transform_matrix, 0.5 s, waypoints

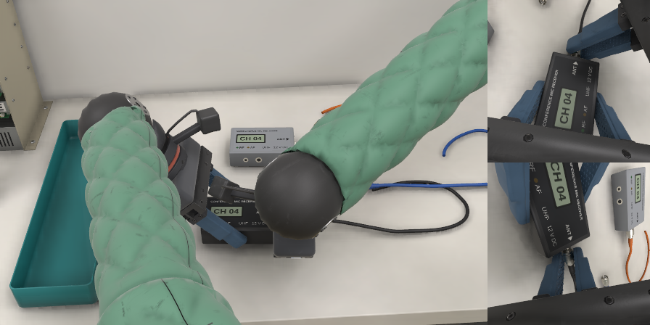R 815 194 23, 41 -45 -79, 52 -60 61, 15. L 873 237 20, -51 -44 -74, -65 76 0, 65. Camera 470 630 598, 53 -54 -65, -73 -68 -3
right matrix: 0.751 0.521 0.407 0.815 0.661 -0.598 -0.454 0.194 0.007 0.610 -0.793 0.023; gripper: 0.015
left matrix: -0.560 -0.654 -0.509 0.873 -0.484 0.756 -0.441 0.237 0.673 -0.001 -0.740 0.020; gripper: 0.065

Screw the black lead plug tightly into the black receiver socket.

right matrix: 0.752 0.655 0.077 0.818 0.659 -0.747 -0.084 0.191 0.002 0.114 -0.994 0.024; gripper: 0.000
left matrix: -0.559 -0.653 -0.511 0.873 -0.481 0.758 -0.441 0.238 0.675 -0.001 -0.738 0.020; gripper: 0.056
